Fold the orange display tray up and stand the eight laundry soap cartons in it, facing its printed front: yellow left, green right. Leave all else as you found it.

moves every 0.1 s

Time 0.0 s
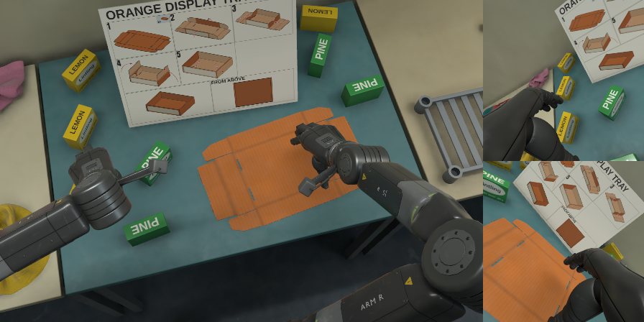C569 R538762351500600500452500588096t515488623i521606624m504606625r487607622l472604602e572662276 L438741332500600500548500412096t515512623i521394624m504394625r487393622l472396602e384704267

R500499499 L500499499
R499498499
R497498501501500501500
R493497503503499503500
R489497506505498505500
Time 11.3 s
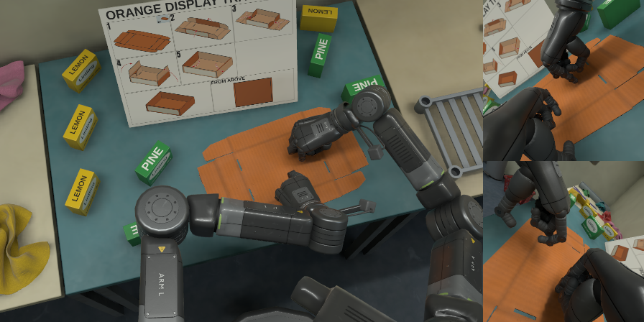C569 R537788364483598495405482473000t521544580i518547624m506544575r490541566l477539560e611761316 L533785336497600506536507407027t515483611i516426608m506456573r490459565l479461559e465731310

Li499495501m500500501r500500501l500500501
Ri499502501
R501509499i499503501
R501509499500500499500
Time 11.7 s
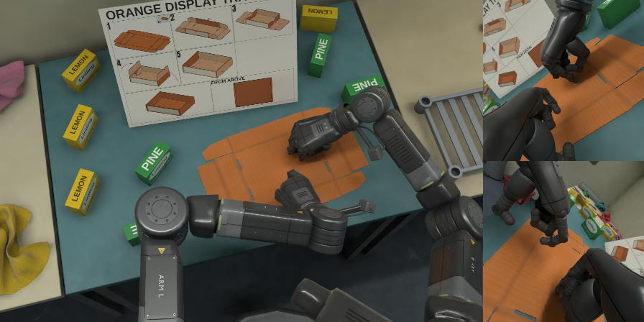C569 R537788364482598495405482473000t521544580i518546624m506544575r490541566l477539560e611761316 L533785336497600506536507407032t515485608i516421609m506456574r490460566l479461560e465731310

hold
Ri499504501
L499498500
hold
L499498500
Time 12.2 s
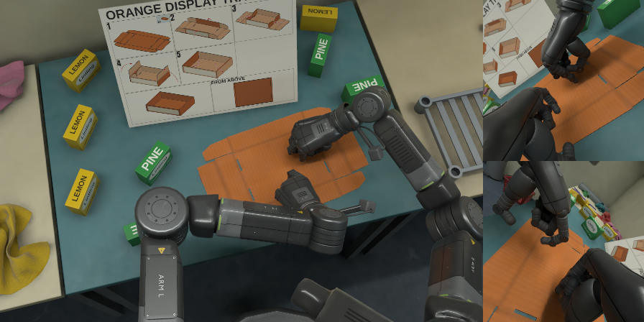C569 R537788364482598495406482473000t521544580i518546624m506544575r490541566l477539560e611761316 L533785336497600506536507407032t515485608i516421609m506456574r490460566l479461560e465731310

Ri499504501
hold
hold
R501511498 L500509500501500499500e500512498
R502514496 L500518501
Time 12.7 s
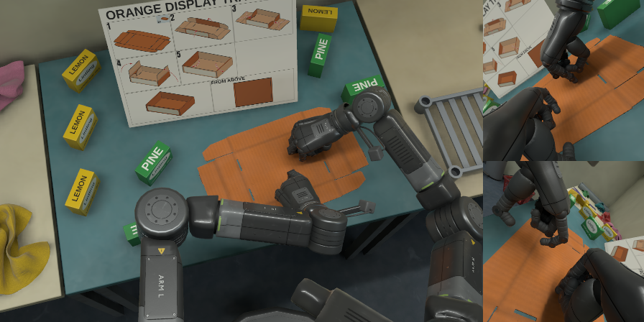C569 R537788364482598496406481473000t521544580i518545624m506544575r490541566l477539560e611761316 L534787336498600507536507407032t515485608i516421609m506456574r490460566l479461560e465732310

R502516495 L499520501
R503517494 L498513503
L497506506
R502518494i499505501 L496502509
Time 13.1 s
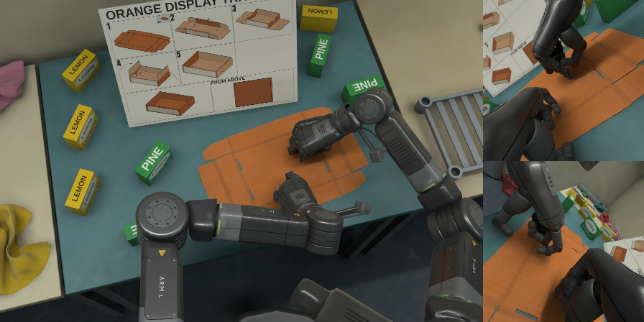C569 R537788364481598497406481473000t521544580i518546624m506544575r490541566l477539560e612761315 L533792337498600507536507407032t515485608i516421609m506456574r490460566l479461560e464736309

L496501508
Lt501500501
Ri499505501
hold
Ri499505501
Ri499506501 L497499504t501498500
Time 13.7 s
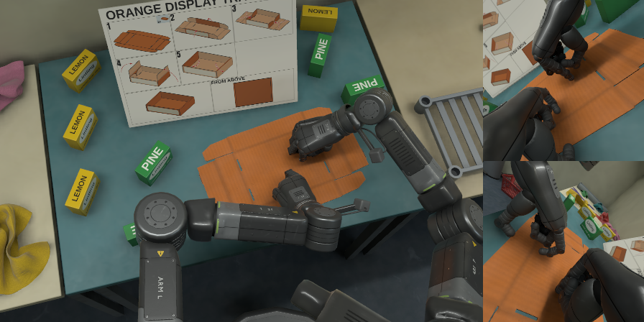C569 R537788364481598497406481473000t521544580i517546624m506544575r490541566l477539560e612762315 L533791338498600506535507407033t515487608i516421609m506456574r490460566l479461560e464736309

L496494506
L496489508
L496483508t500496499
Ri499506501 L495481510502497501500t500494498
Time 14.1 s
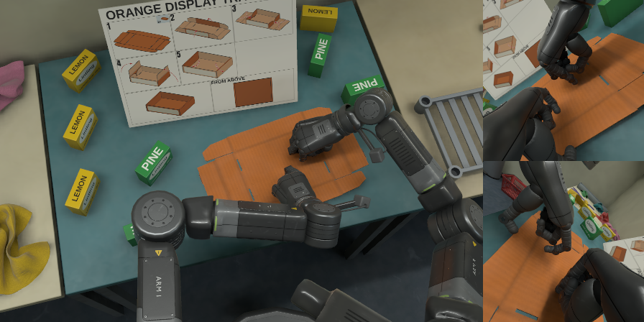C569 R537788364481598497406481473000t521544580i517546624m506544575r490541566l477539560e612762315 L532787339498600507535507407036t516490610i516421609m506456574r490460566l479461560e463735310

Ri498507501 L493482513503494501500t500493497
Ri498508502 L490486518504492502500t500492496
L487492524506490502500e503492502
Ri498509502 L484501527506490503500t501492496
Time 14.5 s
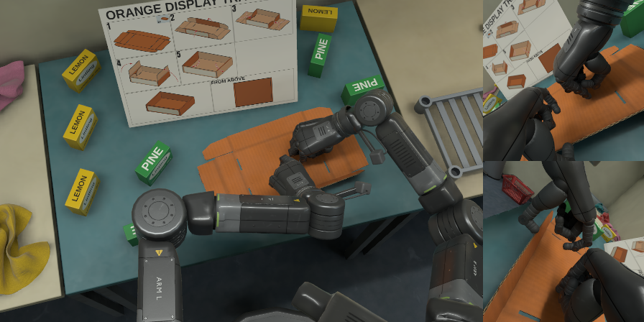C569 R537788362481598497406481473000t521544580i517548624m506544575r490541566l477539560e612762315 L529781345495599512544513411031t515484607i516421609m506456574r490460566l479461560e464731310

R501518498i498509502 L482509526505490503500
Ri498510502 L482512521504493502500t501498499
L484510515t500499500
Ri498511502 L486510510t500501501
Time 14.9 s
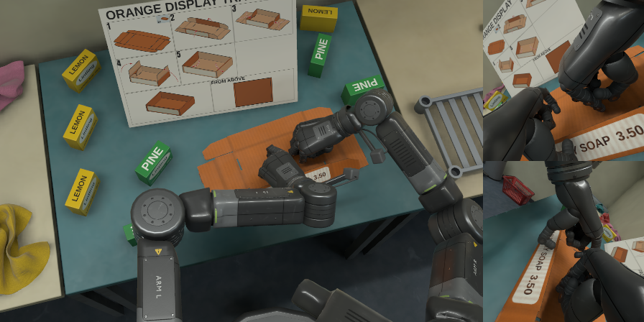C569 R538788363481598496406481473000t521544580i517548625m506544575r490541566l477539560e613762315 L524785352492598515551517416028t517482606i516421609m506456574r490460566l479461560e463732310

L489509506
R499518500i498511502 L490504504t498501501
R498519503i498511502 L491497503t496501501
R497520506 L493489502t495501502
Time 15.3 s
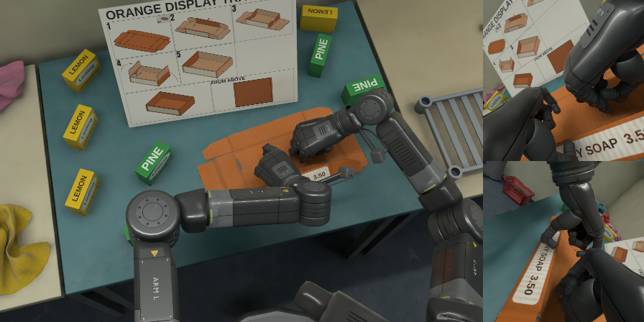C569 R537788363481598496406480473000t521544580i517548625m506544575r490541566l477539560e612762315 L521785353492598515551518416031t517484607i516421609m506456574r490460566l479461560e461732310

R497520508 L497481500e500486502
R498520507i497513502 L498483505499504500500t498500501
R499520505 L496495517496510498500t499500500
Ri497514502 L490508531493517497500
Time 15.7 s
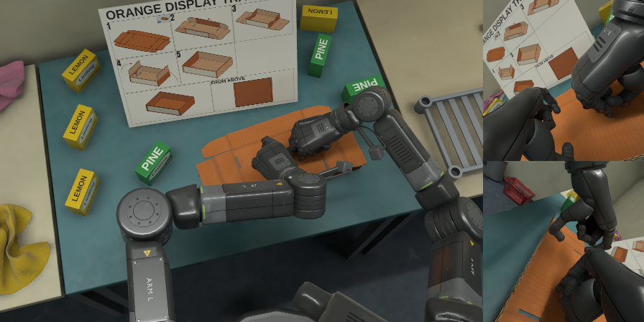C569 R537788364481598495406480472000t521544580i517549625m506544575r490541566l477539560e610761316 L520780356494599513544514411032t514485609i516421609m506456574r490460566l479461560e458728310

L487515541491523496500t501501500
L485518546490527497500
L485519548489528497500e485502495
L487517543490525498500t501500500
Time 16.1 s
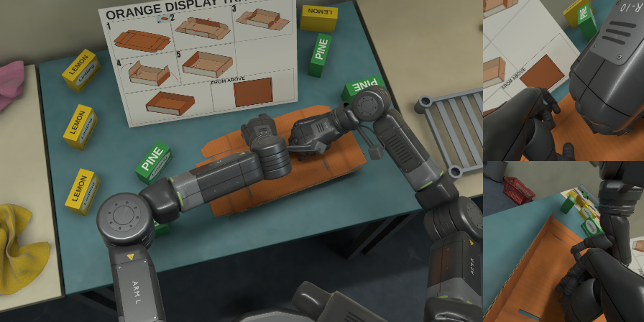C569 R537788364481598495406481472000t521544580i517549625m506544575r490541566l477539560e610761316 L515787373500600500510500401032t515486609i516421609m506456574r490460566l479461560e450729308

L489513537492521499500
L494512525495515499500
L497511512
L500509500
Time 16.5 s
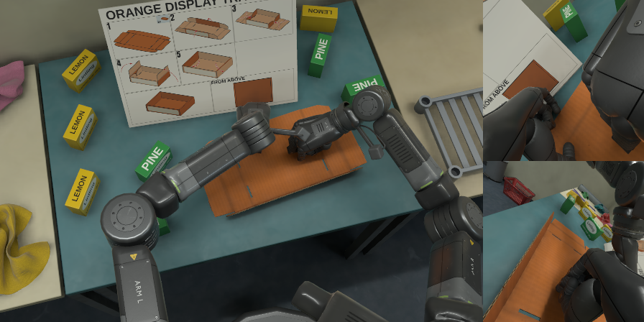C569 R537788364481598495406480472000t521544580i517549625m506544575r490541566l477539560e610761316 L513791380500600494493494400032t515485609i516421609m506456574r490460566l479461560e451731308

L502505492
Ri496513502 L503504491499500500500
L502504494
hold
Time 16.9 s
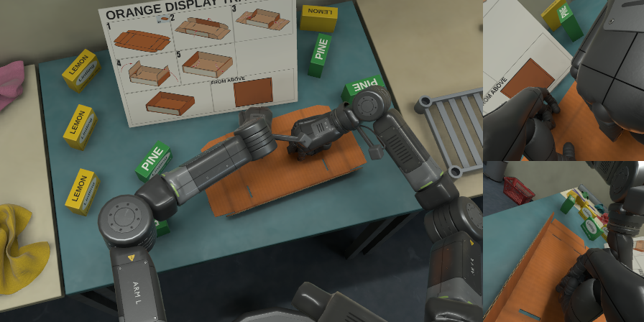C569 R537788364481598495406480472000t521544580i517549625m506544575r490541566l477539560e610761316 L514791377500600494493494400032t515485609i515420608m506456574r490460566l479461560e450732307

Li500501501
hold
L499501502
L497489506
L495478511500500500500e500486502
L494490514500501500500e502491502
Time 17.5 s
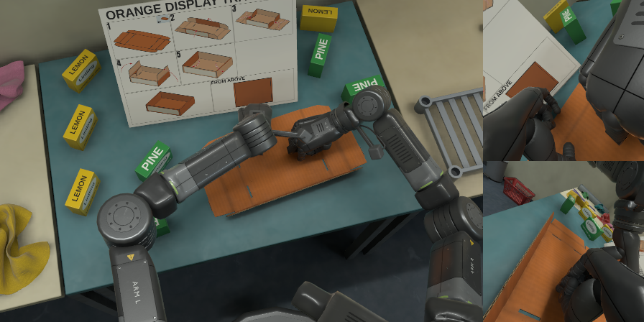C569 R537788364481598495406480472000t521544580i517549625m506544575r490541566l477539560e610761316 L513787379500600494493494400032t515485609i515421609m506456574r490460566l479461560e450729308

L495512514
L497522509
L499517503
L501509495
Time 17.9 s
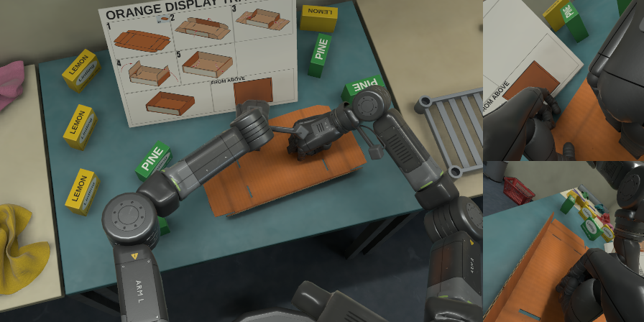C569 R537788364481598495406480472000t521544580i517549625m506544575r490541566l477539560e610761316 L512791382500600494492494400032t515485609i516421609m506456574r490460566l479461560e451731308

L503504490
L502504492
Li500503499
L502505498i501506499
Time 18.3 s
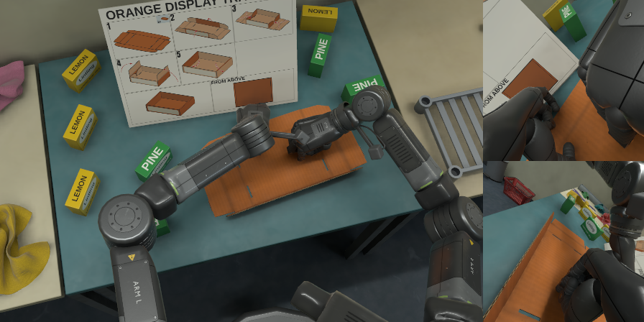C569 R537788364481598495406481472000t521544580i517549625m506544575r490541566l477539560e610761316 L512791379500600495493495400035t516485609i515416609m506456574r490460566l479461560e450732308

Li501507499
Li501508499
L502501498i501509499
L501495497i502510499
L502488496i502511499
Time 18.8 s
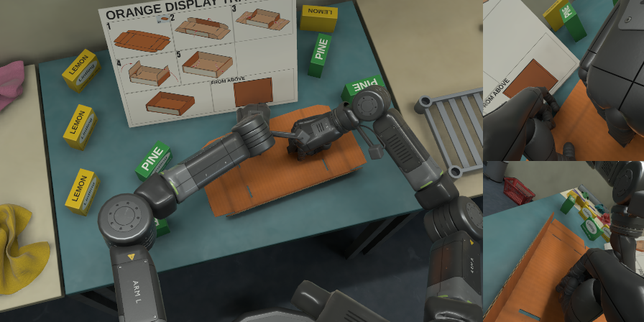C569 R537788364481598495406480472000t521544580i517549625m506544575r490541566l477539560e610761316 L512790379500600494493494400035t516485609i515415610m506456574r490460566l479461560e450731308

L503484494i502513498
L504484492499502499500i502514497
L504487489500504499500i502515497
L505493484500506500500i503515496e490493497
